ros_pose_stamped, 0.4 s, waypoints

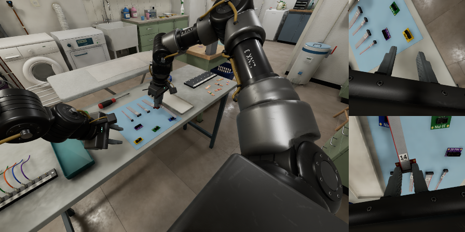R 592 -418 88, 18 4 -98, -23 97 -1, 21. L 512 -164 110, 13 -59 -80, -64 56 -52, 39. Camera 110 -59 519, 54 -53 -66, -70 -71 0
right_pose: {position: {x: 0.5922, y: -0.4185, z: 0.0884}, orientation: {x: -0.115, y: 0.989, z: 0.007, w: 0.090}}
right_gripper: {position: 0.0210}
left_pose: {position: {x: 0.5119, y: -0.1637, z: 0.1101}, orientation: {x: 0.346, y: -0.883, z: 0.314, w: 0.047}}
left_gripper: {position: 0.0391}

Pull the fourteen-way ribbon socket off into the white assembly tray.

right_pose: {position: {x: 0.5669, y: -0.3936, z: 0.1108}, orientation: {x: -0.114, y: 0.990, z: 0.009, w: 0.087}}
right_gripper: {position: 0.0004}
left_pose: {position: {x: 0.5063, y: -0.2176, z: 0.1048}, orientation: {x: 0.480, y: -0.731, z: 0.455, w: 0.169}}
